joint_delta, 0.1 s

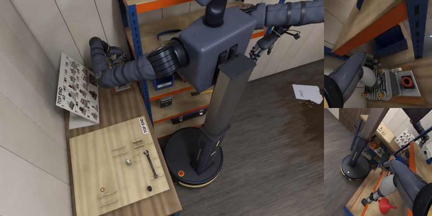R joints 72 143 -118 115 124 -70 -132, 17 -465 243, 0 0 -100, 13 99 0, 96, tips 15 -12 123, 21 106 124, 4 106 125, -13 107 122, -28 104 102. L joints 50 37 -50 66 92 -77 -75, 571 230 186, 0 2 -100, -2 100 2, 29, tips 15 -25 124, 24 -69 125, 6 -69 125, -10 -40 66, -21 -39 60. Torso joints 930. Base. Camera -420 559 1135, 47 -30 -83, -58 -81 -4

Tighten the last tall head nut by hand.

R500500500500500501500500t500500500i500500500m500500500r500500500 L430563521644404657806501t500500500m500501500r500500500l500500500 B500500500
